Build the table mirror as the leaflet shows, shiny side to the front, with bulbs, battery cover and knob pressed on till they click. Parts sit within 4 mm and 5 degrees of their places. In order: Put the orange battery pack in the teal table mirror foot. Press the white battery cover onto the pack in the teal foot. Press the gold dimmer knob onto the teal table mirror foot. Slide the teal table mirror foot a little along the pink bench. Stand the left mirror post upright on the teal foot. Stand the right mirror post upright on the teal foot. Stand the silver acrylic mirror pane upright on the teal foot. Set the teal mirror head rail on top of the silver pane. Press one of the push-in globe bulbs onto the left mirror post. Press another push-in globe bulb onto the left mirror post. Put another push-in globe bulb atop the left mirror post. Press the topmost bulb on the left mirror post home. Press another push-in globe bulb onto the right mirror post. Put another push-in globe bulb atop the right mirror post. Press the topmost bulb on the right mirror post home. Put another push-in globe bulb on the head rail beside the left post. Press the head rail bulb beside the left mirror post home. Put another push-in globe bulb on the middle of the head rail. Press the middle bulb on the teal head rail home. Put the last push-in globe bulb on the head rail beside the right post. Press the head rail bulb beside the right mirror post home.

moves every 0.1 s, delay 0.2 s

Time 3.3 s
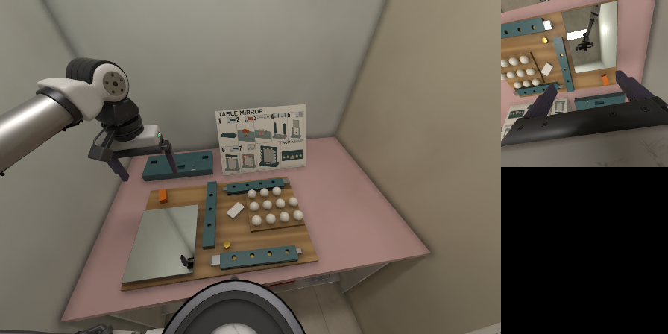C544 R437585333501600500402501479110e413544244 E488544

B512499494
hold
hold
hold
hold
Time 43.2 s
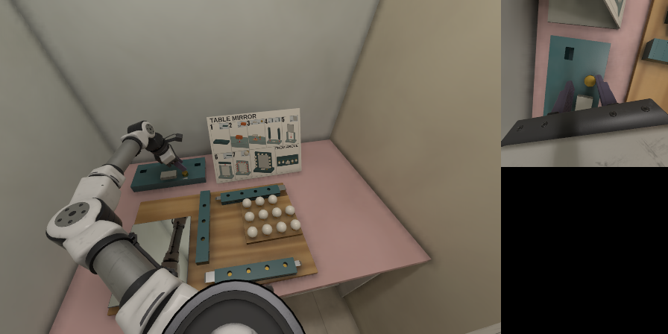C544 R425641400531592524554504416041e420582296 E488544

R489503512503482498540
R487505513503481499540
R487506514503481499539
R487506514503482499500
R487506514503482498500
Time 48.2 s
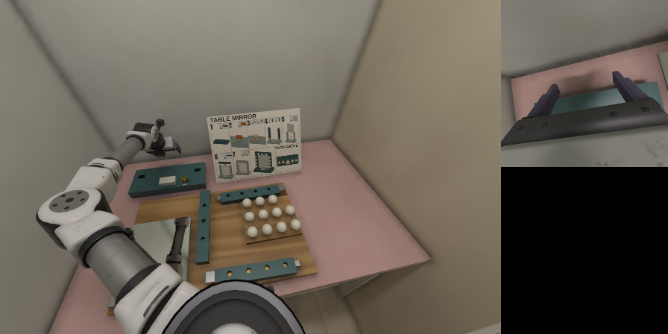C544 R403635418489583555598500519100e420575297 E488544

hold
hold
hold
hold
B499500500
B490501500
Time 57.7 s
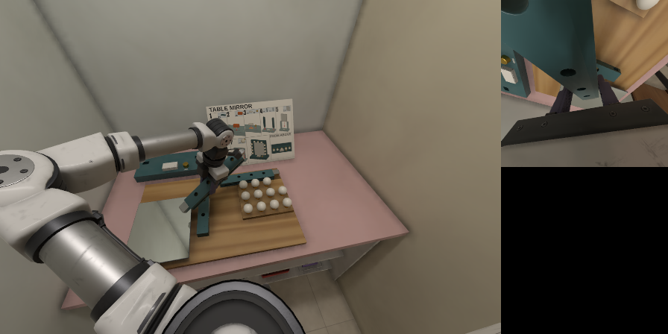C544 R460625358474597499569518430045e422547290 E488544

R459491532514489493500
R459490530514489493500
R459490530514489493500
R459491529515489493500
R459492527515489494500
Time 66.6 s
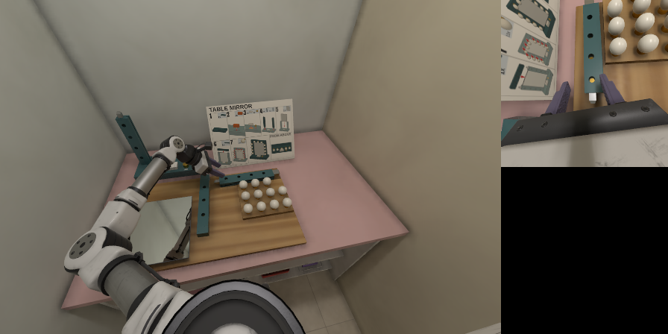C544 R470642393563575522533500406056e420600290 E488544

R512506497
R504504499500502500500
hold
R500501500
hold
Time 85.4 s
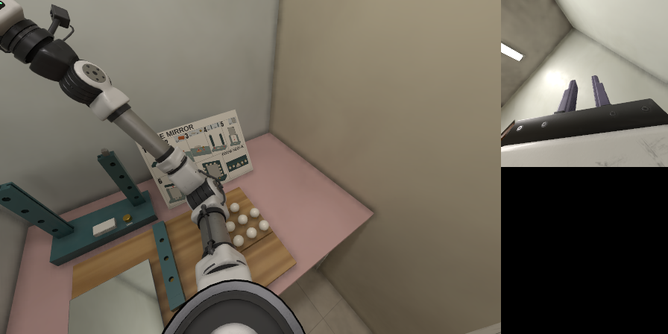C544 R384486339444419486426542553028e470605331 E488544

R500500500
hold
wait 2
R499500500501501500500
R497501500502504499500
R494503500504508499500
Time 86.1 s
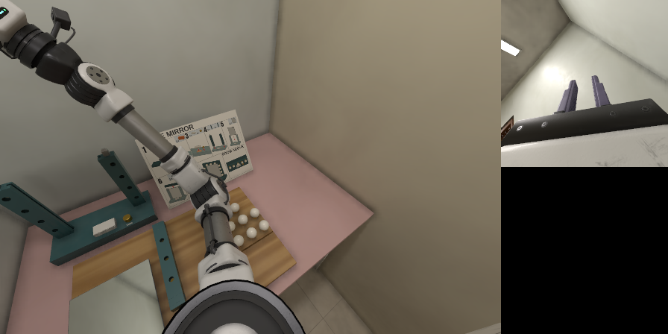C544 R383487338442420484427542553028e471605331 E488544

R491505501507512499500
R487507501509516498500
R486508501512520498500
R485508502515523498500
R483510503517526497500
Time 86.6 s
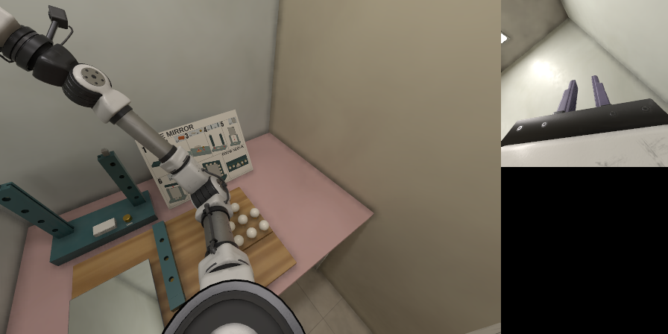C544 R379490338438423486438537569028e472604332 E488544

R483511504520530497500
R484512504524533498500
R484512503527536498500
R485512502530538498500
R488511501533539499500
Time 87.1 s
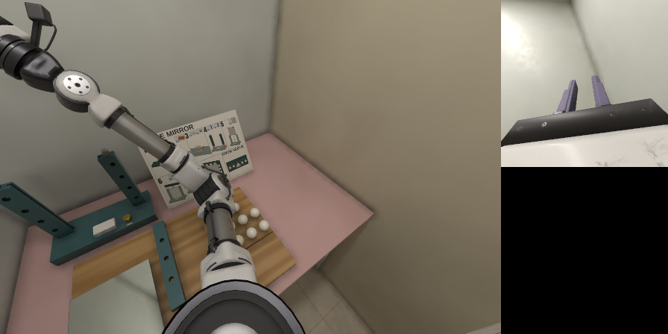C544 R372494340431428493478512597028e474602333 E488544

R490512499536540500500
R492512495539541501500e509492504
R494511491542542502500e511489505
R496512486545542503500e511489505
R497514480547541504500e510491504
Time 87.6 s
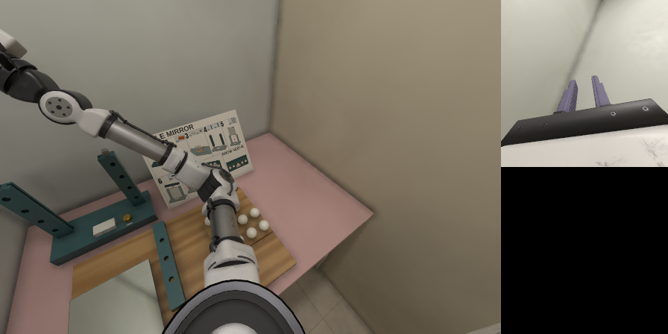C544 R365502339430429501552449568028e478598335 E488544

R498517475549540506500e510493503
R498521469551538508500e509491503
R499527464552536510500e511489504
R499533461554533511500e512489504
R500540459555529513500e511490503
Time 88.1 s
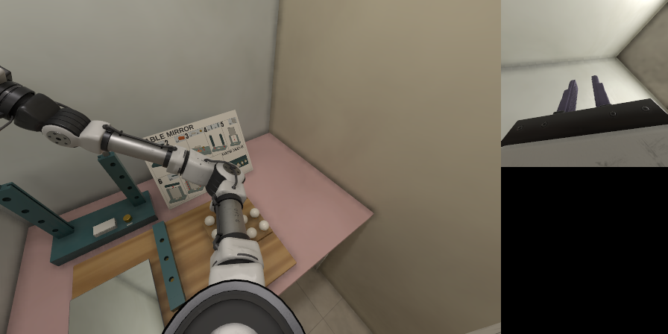C544 R363511328435425486572444459028e483594337 E488544

R501548457555525514500e512488503
R503556457554521515500e513488503
R505563460553516517500e510491502
R508569465552511517500e511489502
R511574470551507517500e512488502
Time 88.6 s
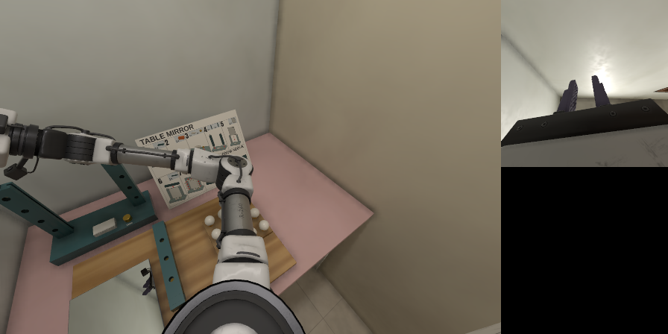C544 R364534306437441449538534414028e489589339 E488544

R515577475548502516500e511489502
R519578481545498515500e510492501
R522577488542495514500e508491501
R525574493539492513500e509491500
R527571498535489511500e509493500
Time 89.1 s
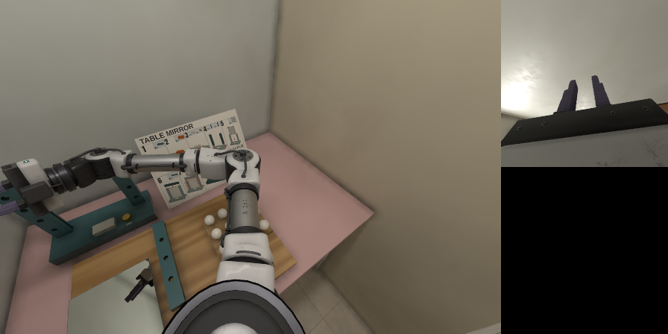C544 R372574290445484418506597476028e495585339 E488544

R528565502532488510500e507493500
R528560505528487508500e505492501
R528551507524487506500
R527544508520488505500
R524536509517489504500
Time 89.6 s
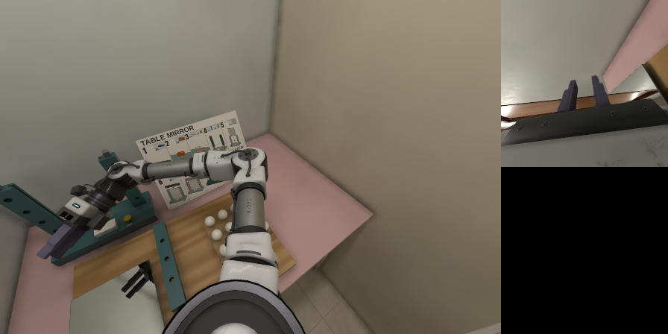C544 R387611290461527412482592536028e500582340 E488544

R520530508513490502500
R516523507510492501500
R512516506507494501500
R508510503504497501500
R503504501502499500500
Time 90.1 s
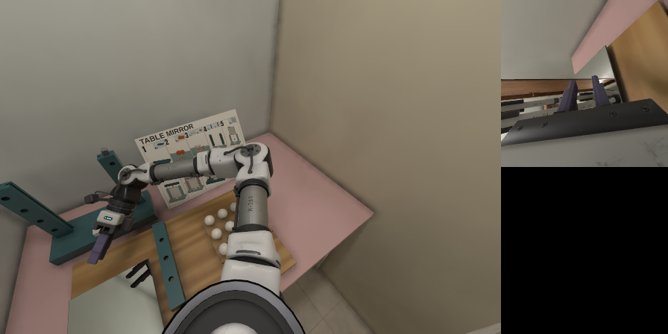C544 R399629294475549417467577555028e502580340 E488544

hold
hold
hold
R500510500
R500520500
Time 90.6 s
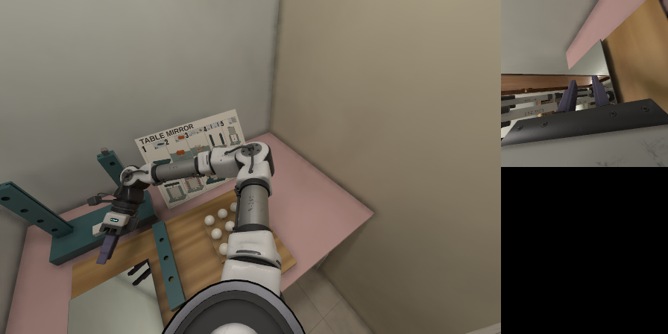C544 R401632295477552418465574557028e503580340 E488544

R500523500
R500519501
R500512501
R500505500
R500502499
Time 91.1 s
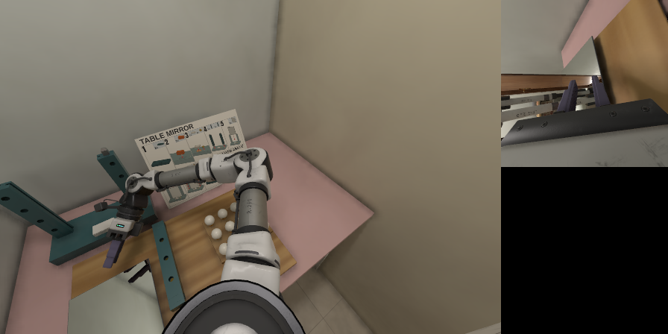C544 R401640295477552418465574557028e502584339 E488544

hold
hold
hold
hold
R499511496500499501500
R499522493500499502500
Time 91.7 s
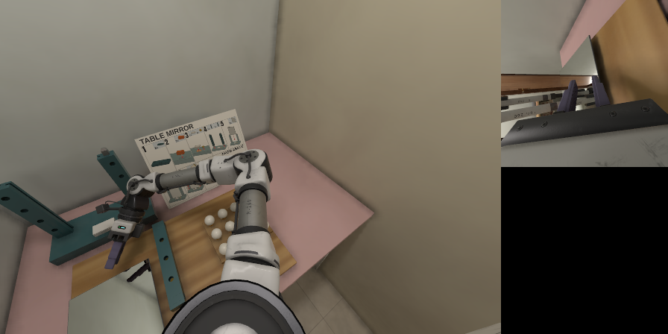C544 R401642295477552418465574557028e502585339 E488544

R499525494e496514498
R499522497e497510498
R500515499e497506499
R500508499
R498504495
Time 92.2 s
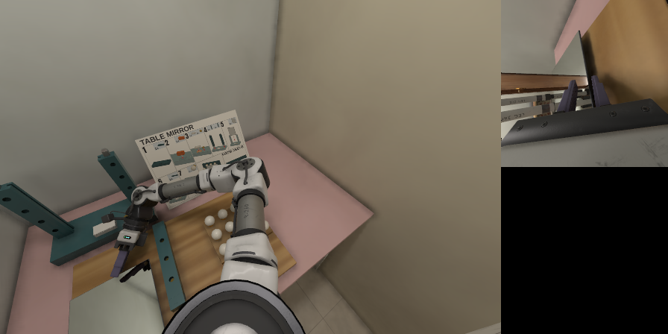C544 R401653293477551417463574556028e500592338 E488544

R497503490
R496503487
R496504487
R496504487
R497504488
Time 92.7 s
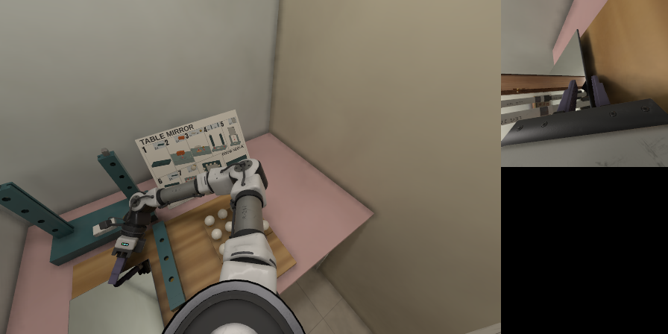C544 R400655289477552418463574557028e499593338 E488544

R498504489
R498503491499500499500
R499498492496499498500
R500491493493499497500
R500485497492500496500
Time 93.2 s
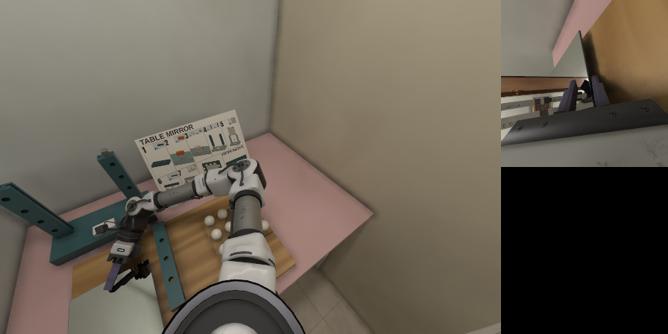C544 R398655285477552418464574557028e497593338 E488544

R501483500492500495500
R501482499491500495500
R501482498491500495500
R501483498492500495500
R502484498492500495500
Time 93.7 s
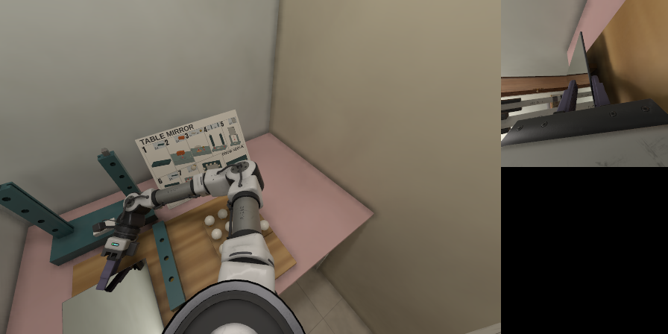C544 R399647283481541411470584545028e496594338 E488544

R502485498493500496500
R502485497494500497500
R502484497495499497500
R502485497496499497500e501494501
R501490497497500498500e500494501
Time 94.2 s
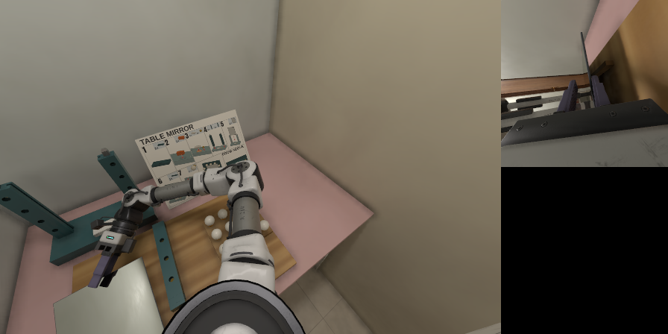C544 R400638282484530406478592533028e496594338 E488544

R501495498
hold
hold
R500499500500500500472
hold
hold
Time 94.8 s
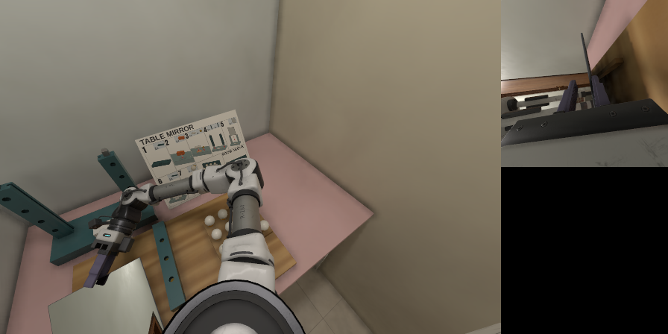C544 R400635281485528405480593530028e496592338 E488544

hold
hold
hold
hold
hold
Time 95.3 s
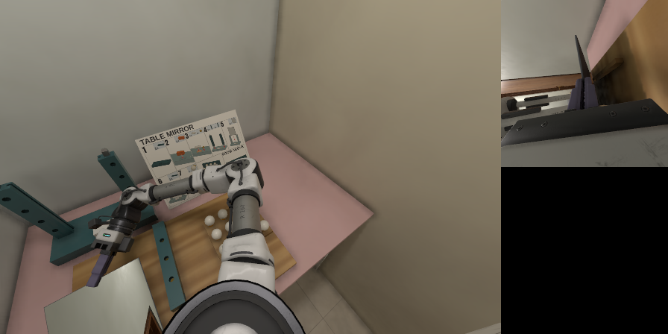C544 R400635281485528405480593531004e496592338 E488544

hold
R503491496503500502500
R505481492507500505500
R508472488511500507500
R510467485513500509500
R513466482514500509500
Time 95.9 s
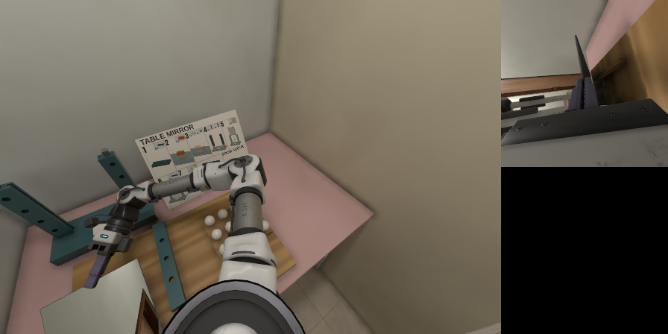C544 R401631279483533407476590537004e499588339 E488544

R514467480514499509500
R514468479514499509500
R515470477514500509500
R516472476513500509500
R516475477512499508500e516460488
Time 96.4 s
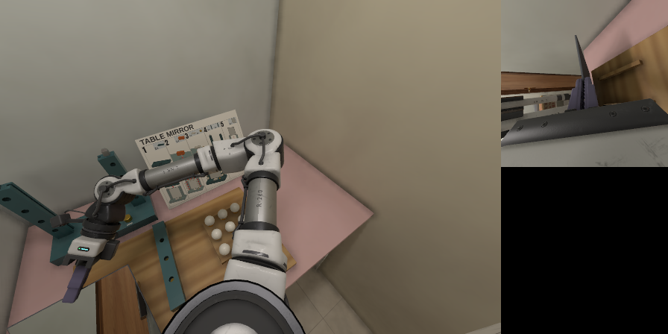C544 R408614270475554420461570559004e509567338 E488544

R513481481510499506500e511465488
R509487486507500504500e509477491
R505492492504500503500
R502496497
R501498499
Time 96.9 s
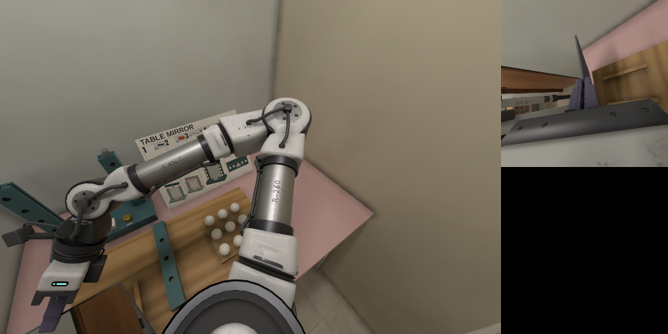C544 R415602259466566433452549573004e517548333 E488544

hold
hold
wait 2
R500488500
R499476501
R494467508498498501500
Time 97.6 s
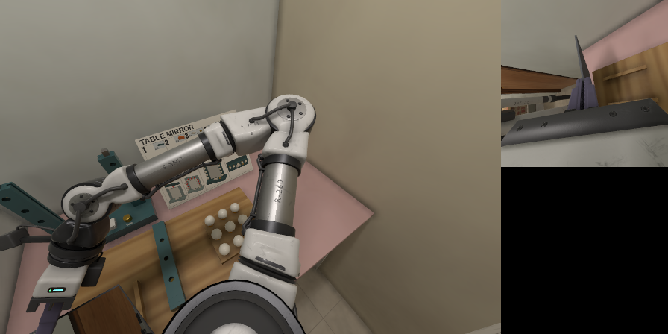C544 R416601258465567434451548573004e518547332 E488544

R487464517496496503500
R481464526495494505500
R478465530495493507500
R477466533496491509500
R477467534498490510500e476514508
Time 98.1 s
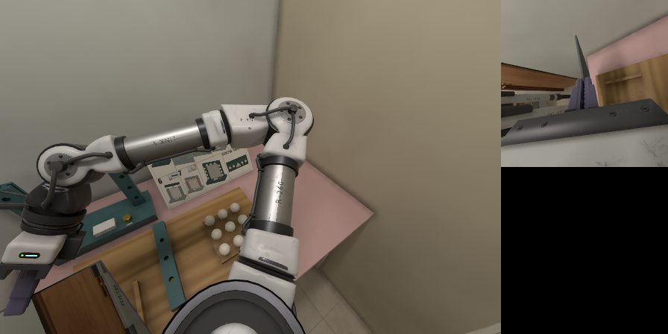C544 R411585265467563430446549569004e516550333 E488544

R477468535500490511500
R477468535502489512500
R478469536505489511500
R478470537507491509500
R477471537509494507500
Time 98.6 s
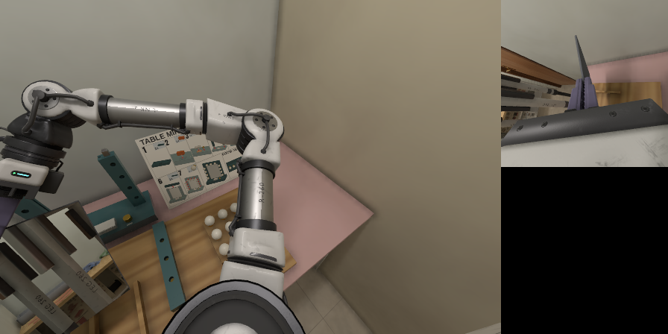C544 R399569282470557423428540557004e502557337 E488544

R476472537510497505500
R476472538511501504500e473473489
R475472539511505503500e476470486
R475471539510508501500
R474471539509511500500
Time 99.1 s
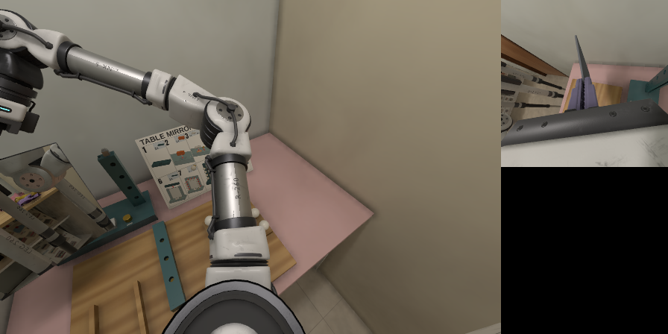C544 R386552304472566431417519552004e485547334 E488544

R473470538508514501500e472481484
R474469537507516502500e471485484
R477469535506517502500
R480471531505516502500
R484476524504513502500
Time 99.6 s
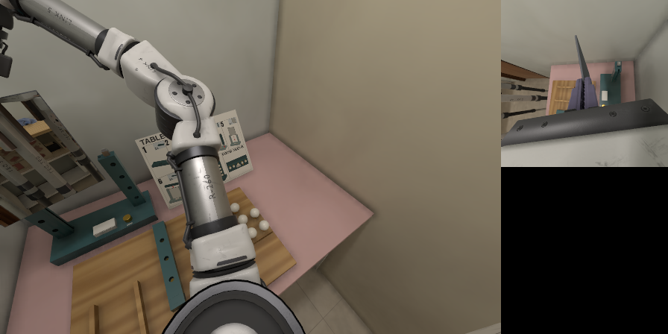C544 R372537325458575449429508570004e470536325 E488544

R488483517503510502500
R493491511502506502500
R496496506
hold
hold
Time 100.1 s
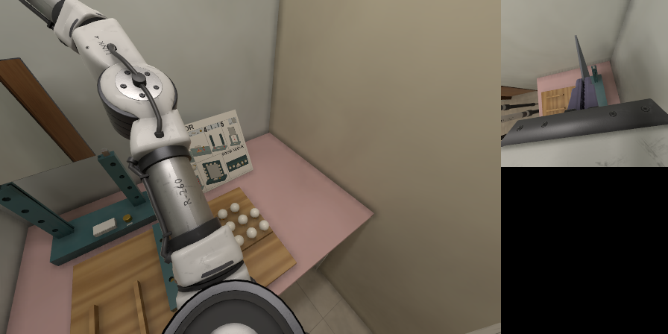C544 R364526337447577464445501583004e460529317 E488544

hold
hold
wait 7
R501499499
hold
hold
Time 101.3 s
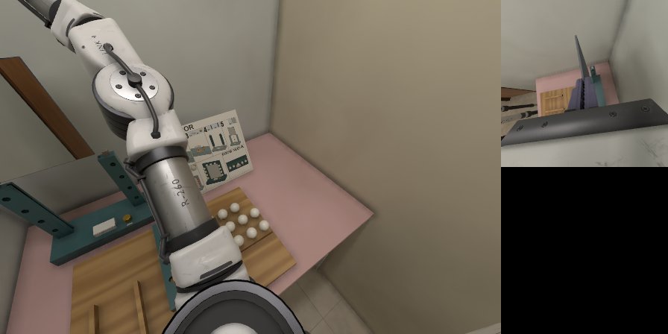C544 R364526337446577464445501584004e459529316 E488544

hold
R495504506501500501500
R491508512
R491512512
R494511507
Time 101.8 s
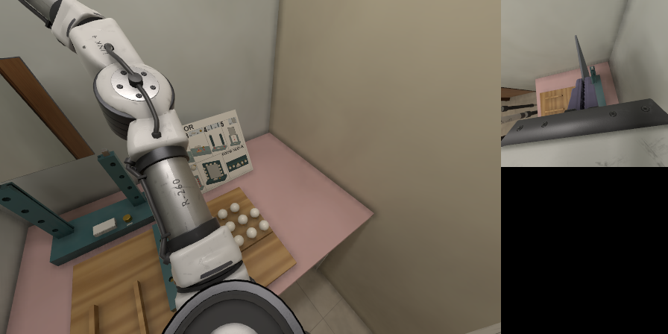C544 R363526338446576465445500584004e458529316 E488544

R498507504
R500504502
R500507501
R500510500
R501508500
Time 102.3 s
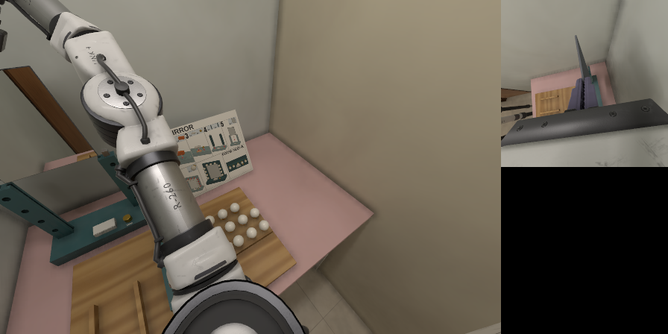C544 R360531342446576465445500584004e455532316 E488544

R501504500
hold
hold
R500499499
hold
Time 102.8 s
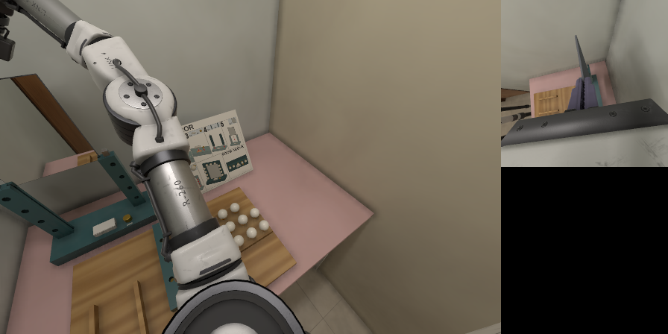C544 R360535342446576465445500584004e458534319 E488544

R500501500
R500511501
R500523501
R501532501
R501537500
R500539500
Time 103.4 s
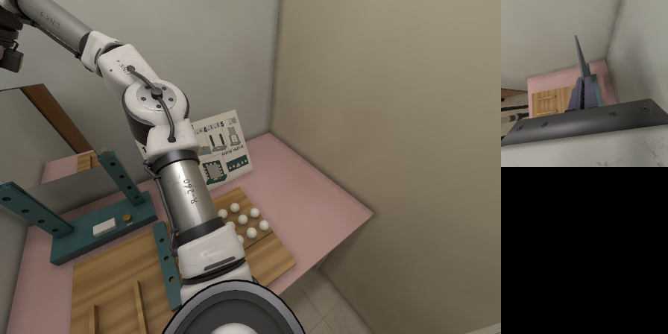C544 R360542342446576465445500584004e462537322 E488544

R500540501
R500540501
R500540501
R501539501
R501540501
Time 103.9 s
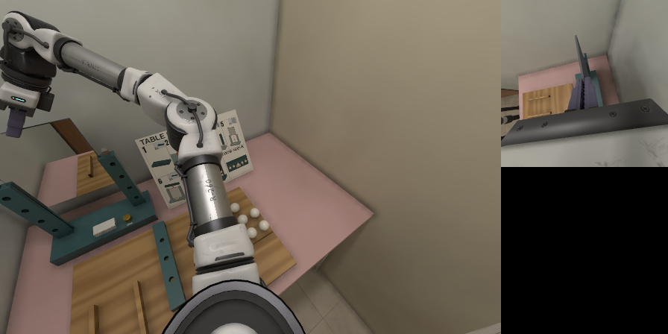C544 R360564342446576465445500584004e471547331 E488544

R500540500e510516506
R500539500
R500534501
R500529501
R500522501
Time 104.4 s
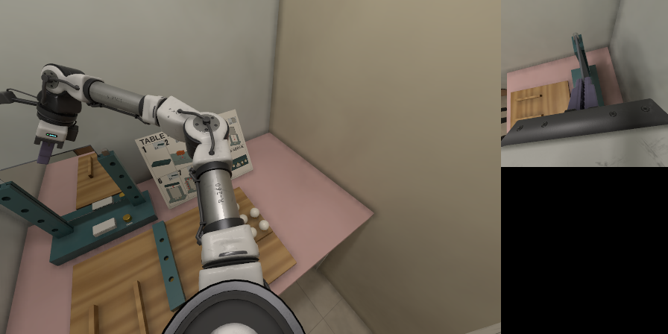C544 R360586342446576464445500583004e476557335 E488544

R500516500
R501509501
R501504501
R500501500
hold
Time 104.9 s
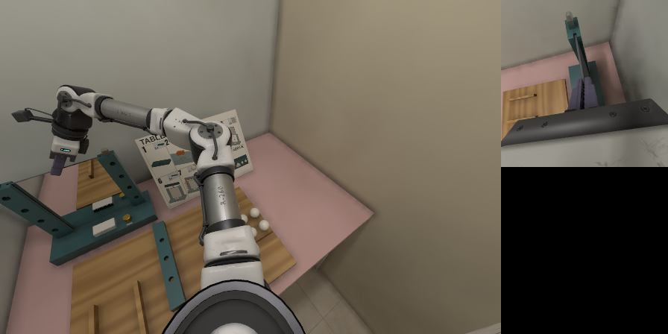C544 R360595342446576464445500584004e477563337 E488544

hold
hold
hold
R499501500500501500517
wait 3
R500500500
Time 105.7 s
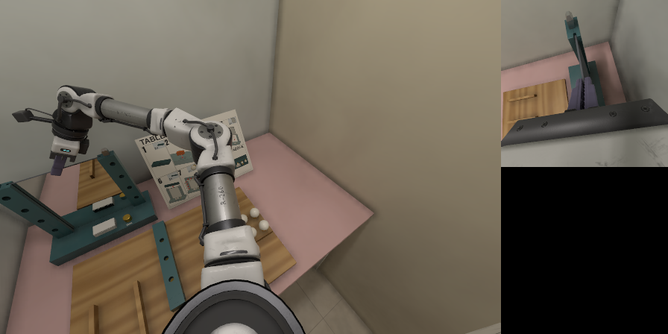C544 R360595342446576465446500584011e477563337 E488544

hold
hold
hold
R507490504
R515478509500500500534
R520468510501502498500
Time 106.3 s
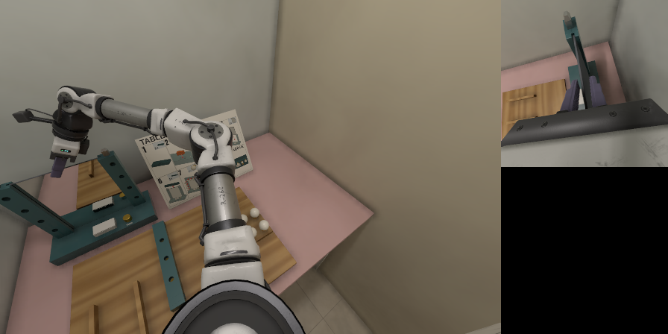C544 R360596342446576465446500584021e478563337 E488544

R520464506500505495500
R518467496500509492500
R516475488500513489500
R516485483500515488500
R517493481500515488500e513476493
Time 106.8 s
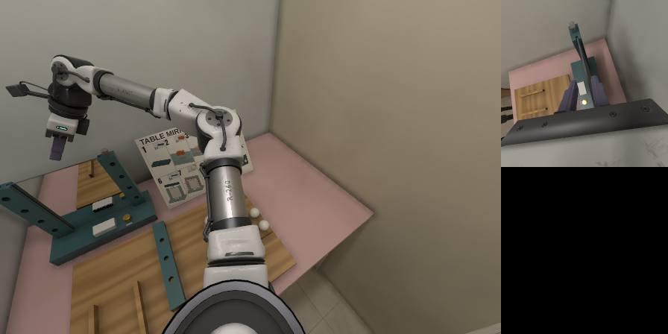C544 R369580345448580469452503588034e484553335 E488544

R520502480501515489500e516488497
R523510480501515490500e517499501
R525518481501516490500e517508504
R526524482500517490500e517504502
R527531483499517491500e518500500
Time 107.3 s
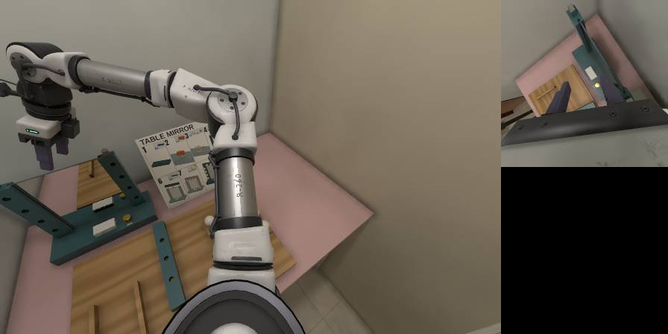C544 R380578335459590484481508598055e492543333 E488544

R528536484499516491500e517510503
R528540485497516491500e515513504
R528542486496517491500e514508502
R527541486496517491500
R526541486495516492500
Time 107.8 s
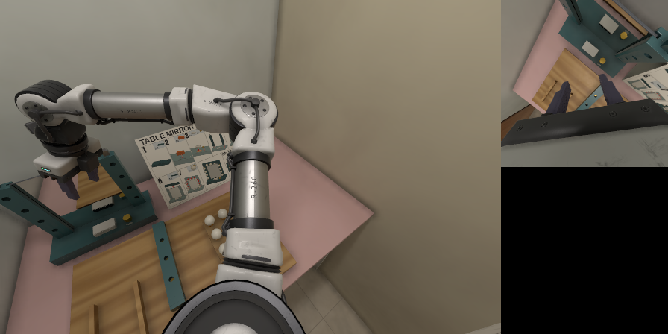C544 R395595326472596494513510599055e501547335 E488544

R526540488495516492500
R525539488494516491500
R524537488494516491500
R524535488495515491500
R524533488495515491500
